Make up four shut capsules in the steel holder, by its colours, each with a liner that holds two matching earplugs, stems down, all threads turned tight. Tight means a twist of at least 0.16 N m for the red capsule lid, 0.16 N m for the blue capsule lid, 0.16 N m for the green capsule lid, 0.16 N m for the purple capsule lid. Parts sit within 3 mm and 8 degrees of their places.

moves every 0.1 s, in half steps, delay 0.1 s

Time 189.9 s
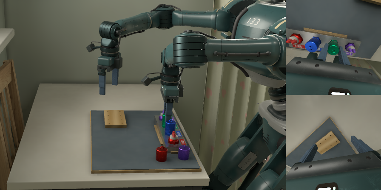C520 R474630623500600500531500595110e524570680 L527642588500600500502500600033e533564517

L500500500500594500500
L500500500501578502500
L500500500500562500500
L500500500500550500500e499492503
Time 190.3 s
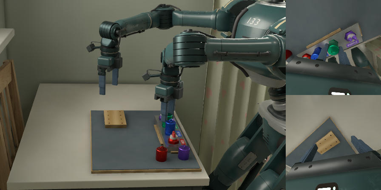C520 R474630623500600500531500595110e524570680 L527642588500600500564500577033e533564517

L500500500500530500500
hold
hold
hold
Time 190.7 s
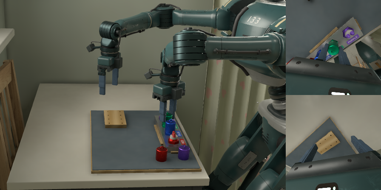C520 R474630623500600500531500595110e524569680 L527642588500600500573500568033e533563518

L500500500500502500510
L500500500500502500508
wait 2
L500498500
L500486500
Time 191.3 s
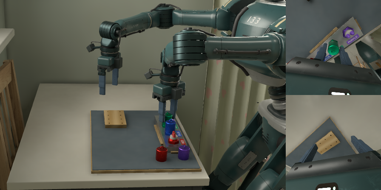C520 R474630623500600500531500595110e524569680 L527642588500600500574500568041e533563518

L500470500
L500452500
L498444496500496500505
L497456486500480500500
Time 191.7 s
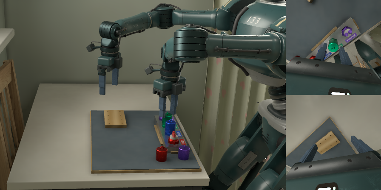C520 R474630623500600500531500595110e524569680 L527635588500600500573500568041e533558516

L496478472500458500500
L495494453500430500500
L492500436500410500500
L491502425500396500500e525488438
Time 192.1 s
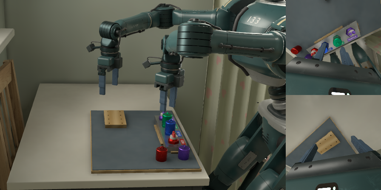C520 R474630623500600500531500595110e524569680 L526630583500600500552500586046e535556511

L490500423499390498500
L491500425499388498500
L491500425500388500500
L490500423500388500500
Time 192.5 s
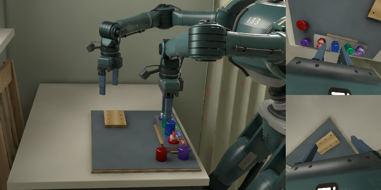C520 R474630623500600500531500595110e524570680 L524631565500600500468500595046e543554494

L488502424500390500500
R500500500 L491508425499390498500e539502447
L491518425499390498500e539500451
L491532430500396500500
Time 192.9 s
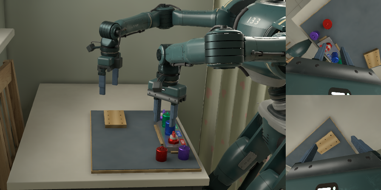C520 R474630623500600500531500595110e524569680 L522631551500600500414500551046e549555485

L492544436500406500500
L495538453500430500500
L495526471498456501500
L497512486498480501500
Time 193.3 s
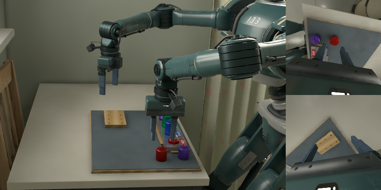C520 R474630623500600500531500595110e524569680 L520639538500600501401500485046e556559477

L500504496500494500500
L500500500
L500500500500500500500
hold
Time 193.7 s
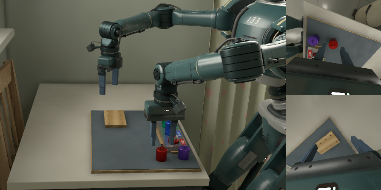C520 R474630623500600500531500595110e524569680 L520640537500600500402500479046e557559476

hold
L501504502
L501510502
L500520500
L500528500
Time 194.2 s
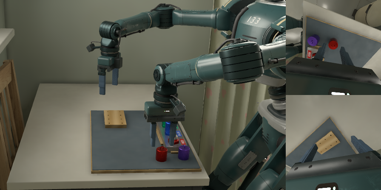C520 R474630623500600500531500595110e524569680 L520642537500600500402500479046e556560477

L500530500
L502530499
L502524499
L500514500
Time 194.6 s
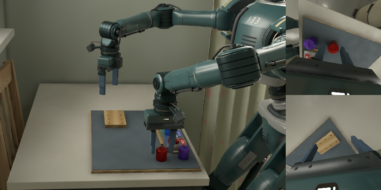C520 R474630623500600500531500595110e524569680 L520648537500600500402500479046e555563477

L500506500
hold
hold
L500500500500500500470
hold
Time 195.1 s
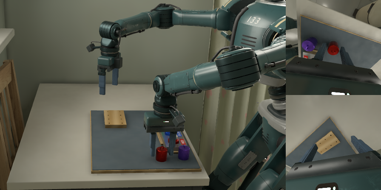C520 R474630623500600500531500595110e524569680 L520649537500600500402500479045e555564478

hold
hold
hold
hold
L500486500
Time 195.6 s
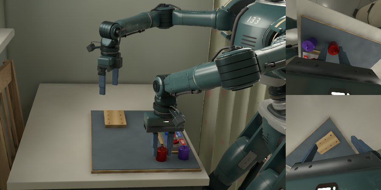C520 R474630623500600500531500595110e524569680 L520649537500600500402500479032e555564478

L502468504500498500500
L506440515500490500500e502464499
L514424529500478500500
L523424551499464498500
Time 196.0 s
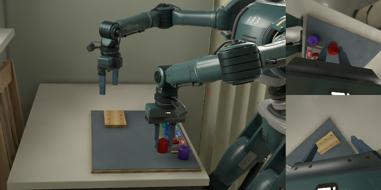C520 R474629623500600500531500595110e524569680 L521640539499600500403499474032e556560477

L532442567499454498500
L533474573499450498500
L532502567502452499500
L523516551502464499500
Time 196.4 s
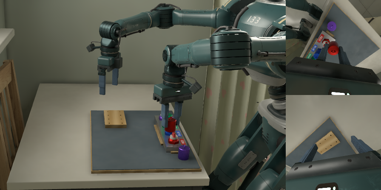C520 R474630623500600500531500595110e524569680 L527631552500600499417500445032e551555483

L516516533500476500500
L506512515
L503506505
L500500500
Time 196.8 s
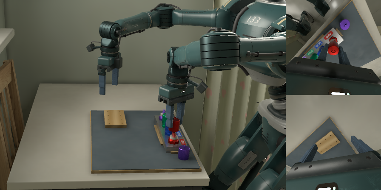C520 R474630623500600500531500595110e524569680 L530634558500600500426500433032e546557488

hold
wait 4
L502502499
L502504499e500494500
L502506499
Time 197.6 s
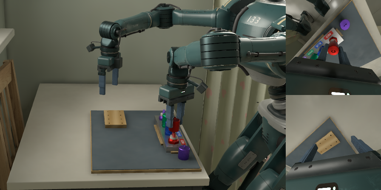C520 R474630623500600500531500595110e524569680 L530634558500600500426500433032e546557488

L500508500
L502512499
L500512500
L500510500
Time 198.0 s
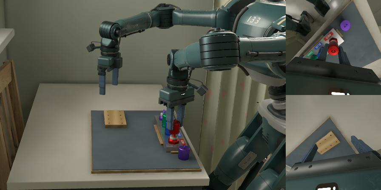C520 R474630623500600500531500595110e524569680 L531636558500600500426500433032e546557489

L500510500
L500512500
L500512500
L500512500
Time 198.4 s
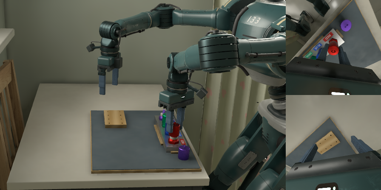C520 R474630623500600500531500595110e524569680 L530639558500600500426500433032e545559489

L500510500
L500508500
L500506500
L500506500
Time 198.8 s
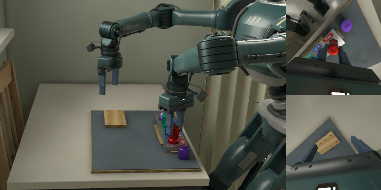C520 R474630623500600500531500595110e524569680 L530640558500600500426500433032e545560489

L500506500
hold
hold
L500502500502520499500
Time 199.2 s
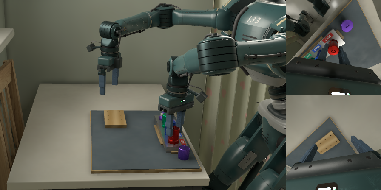C520 R474630623500600500531500595110e524569680 L530641558500600499426500433032e545560489

L500502500502558499500
L500502500500586500500
L500502500501598502500
L500502500500600500500
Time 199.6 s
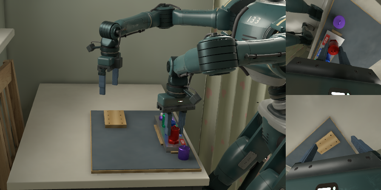C520 R474630623500600500531500595110e524569680 L530641558500600500402500479032e545560489

L500502500500600500500
L500502500500598500500
L500502500500598500500
L500502500500598500500
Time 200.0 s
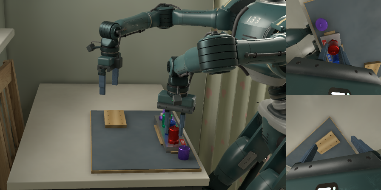C520 R474630623500600500531500595110e524569680 L530641558499600500408500539032e545559489

L500502500500600500500
L500500500500600500500
L500502500500598500500
L500502500500598500500
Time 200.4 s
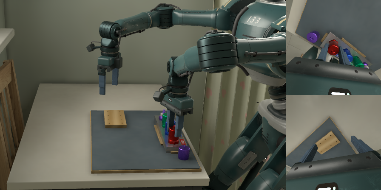C520 R474630623500600500531500595110e524569680 L530641558500600500455500589032e545558490

L500502500500598500500
L500502500500598500500
L500502500500598500500
L500502500500598500500
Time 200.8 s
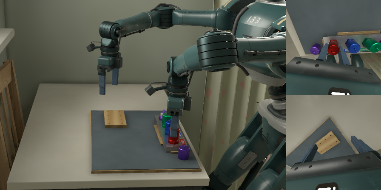C520 R474630623500600500531500595110e524569680 L530641558500600500523500597032e545558490

L500502500500598500500
L500502500500598500500
L500500500501596502500
L500500500501570502500
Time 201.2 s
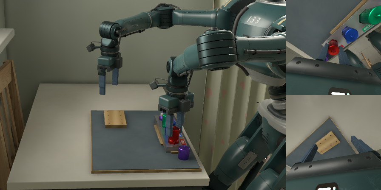C520 R474630623500600500531500595110e524569680 L530641558500600500585500552032e545557490

L500500500500532500500
hold
hold
L500500500500498500510
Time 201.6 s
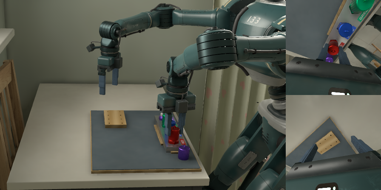C520 R474630623500600500531500595110e524569680 L530641558500600500592500539032e545557490

L500500500500488500509
L500500500500452500500
L500500500500412500500e500500500
L500500500500390500500
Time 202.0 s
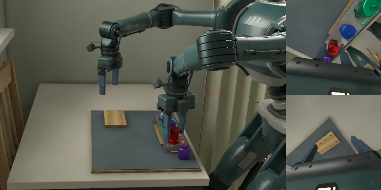C520 R474630623500600500531500595110e524569680 L530641558500600500575500567041e545557490

L500500500500386500500
L500502500500386500500
L500500500500384500500
L500500500500386500500e503508496
